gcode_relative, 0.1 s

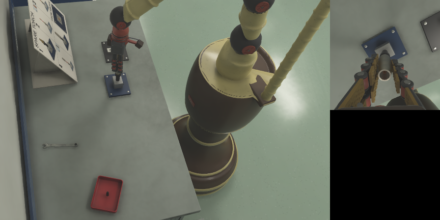R 513 -171 146, -1 1 -100, -58 -82 0, 24. Base. Camera 932 759 1432, -33 -43 -84, -90 42 14

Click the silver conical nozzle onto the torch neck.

G91 G1 X0.0 Y0.1 Z-0.8 A0.1 B-0.2 C-11.2 S0.0
